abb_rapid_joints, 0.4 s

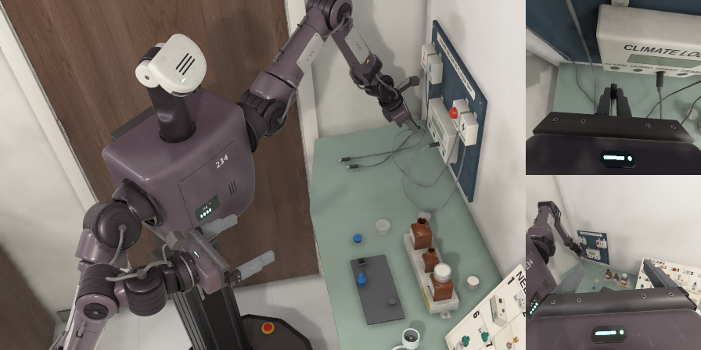R joints 30 51 17 135 -67 33 -91, 365 -99 558, 18 97 -16, 98 -18 3, 110. L joints 1 122 -90 98 18 -1 -36, 165 732 142, 32 39 -86, 77 -63 1, 10. Torso joints 852. Base. Camera 964 -503 1407, -57 44 -70, 71 69 -14
T_ROB_R: MoveAbsJ [30.1,51.5,16.9,134.9,-67.1,33.2,-91.2], vmax, fine, tool0;
T_ROB_R: g_MoveTo 110.0;
T_ROB_L: MoveAbsJ [0.7,121.5,-90.0,98.3,18.4,-0.9,-35.7], vmax, fine, tool0;
T_ROB_L: g_MoveTo 10.3;
Set_torso [852.1];
Set_base [0.0,0.0,0.0];

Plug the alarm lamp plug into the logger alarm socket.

T_ROB_R: MoveAbsJ [30.1,51.5,17.0,134.9,-67.1,33.3,-91.2], vmax, fine, tool0;
T_ROB_L: MoveAbsJ [0.6,120.3,-87.6,94.9,16.1,0.9,-34.8], vmax, fine, tool0;
T_ROB_L: g_MoveTo 0.4;
Set_base [-0.1,-0.2,0.0];
